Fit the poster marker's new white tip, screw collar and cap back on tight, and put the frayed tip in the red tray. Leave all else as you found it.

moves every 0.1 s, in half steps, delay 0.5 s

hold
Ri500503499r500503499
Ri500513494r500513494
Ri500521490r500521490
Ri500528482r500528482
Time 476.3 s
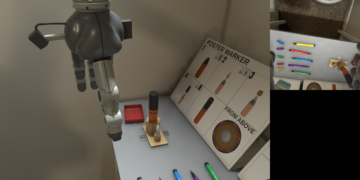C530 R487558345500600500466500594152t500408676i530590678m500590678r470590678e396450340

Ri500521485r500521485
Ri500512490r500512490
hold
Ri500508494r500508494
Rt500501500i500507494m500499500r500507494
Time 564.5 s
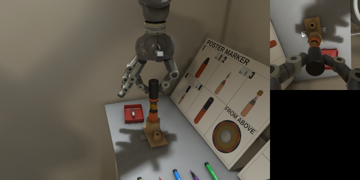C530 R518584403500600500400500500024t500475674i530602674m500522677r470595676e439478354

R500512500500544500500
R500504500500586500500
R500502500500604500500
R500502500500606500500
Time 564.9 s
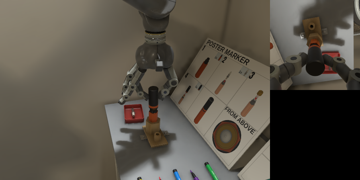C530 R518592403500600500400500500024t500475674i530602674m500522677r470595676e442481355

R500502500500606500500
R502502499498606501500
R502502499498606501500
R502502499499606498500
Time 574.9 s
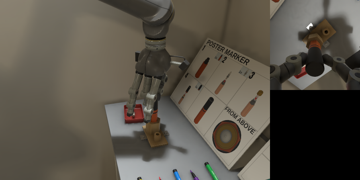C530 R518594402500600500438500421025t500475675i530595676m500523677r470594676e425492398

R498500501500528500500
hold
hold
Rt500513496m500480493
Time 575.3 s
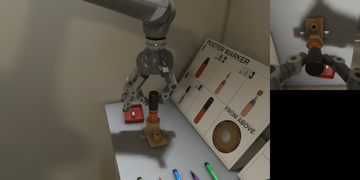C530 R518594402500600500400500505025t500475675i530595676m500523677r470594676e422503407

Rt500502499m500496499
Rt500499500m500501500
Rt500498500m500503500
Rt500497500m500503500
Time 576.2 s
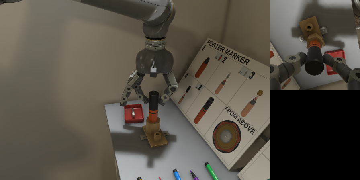C530 R518594403500600500401500516030t500471676i530595676m500525678r470594676e421504408

R500492500t500494500i500512491m500507500r500510492
R500474500t500490500i500507494m500510500r500507494
R500454500
R499436498t500494500i500502498
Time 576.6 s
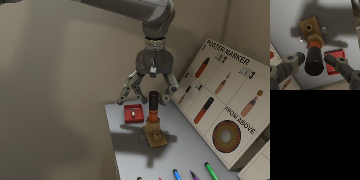C530 R517594403500600500401500517040t500467676i530610668m500530678r470611668e421504408

R500428500i500504496r500501499
R500428500m500501500
R500436500
R502450499i500503497
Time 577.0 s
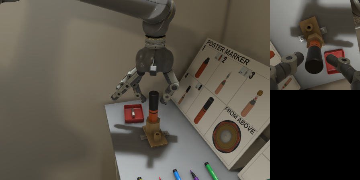C530 R517591403500600500401500517052t500462676i530622659m500537678r470623658e420501407

R501468497
R500486500
hold
Ri500503497
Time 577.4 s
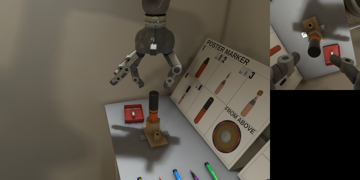C530 R517575403500600500401500517059t500458676i530622660m500540678r470624657e419495404

hold
hold
Ri500503497
hold
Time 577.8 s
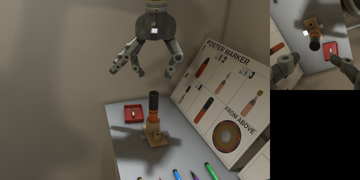C530 R518569403500600500401500517059t500458676i530621661m500540678r470624657e419493403

Ri500503497
Ri500503497
Ri500506494
hold
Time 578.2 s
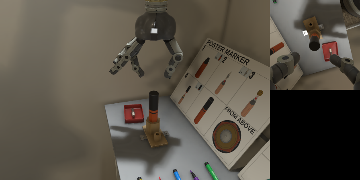C530 R517569403500600500401500517059t500458676i530620662m500540678r470624657e419493403

hold
hold
hold
hold
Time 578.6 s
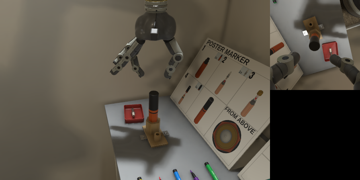C530 R517569403500600500401500517059t500458676i530617663m500540678r470624657e419493403

done
